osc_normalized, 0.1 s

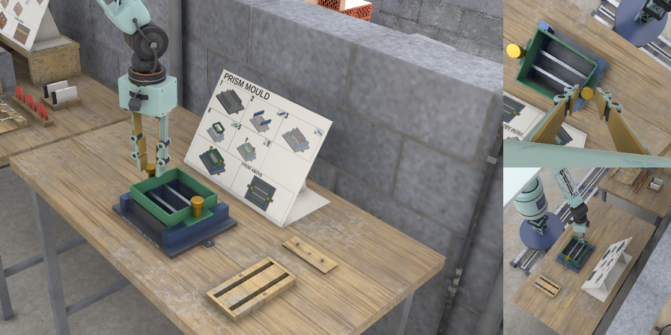R 685 -230 120, 0 0 -100, -32 95 0, 43. Base. Camera -119 -1275 912, 64 56 -52, 68 -73 5

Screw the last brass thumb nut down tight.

[-0.002, 0.002, -0.001, 0.000, 0.000, 0.241, 0.52, 0.000, 0.000, 0.000]
